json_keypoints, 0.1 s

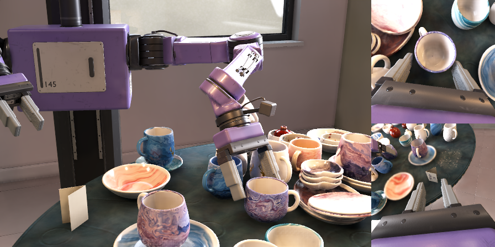R 560 -8 170, 63 57 -53, 67 -74 -1, 36. L 634 434 51, 50 26 -83, 51 -86 3, 87. Camera 1350 237 414, -95 8 -30, 8 100 0
{"right": {"points": [484.9, -76.5, 233.5, 541.3, 12.7, 169.9, 578.9, -29.0, 169.6]}, "left": {"points": [574.4, 402.2, 150.7, 660.9, 387.7, 52.9, 606.7, 480.1, 50.0]}}

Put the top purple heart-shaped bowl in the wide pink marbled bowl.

{"left": {"points": [570.8, 397.1, 163.7, 658.9, 379.8, 66.1, 601.9, 477.5, 62.9]}}
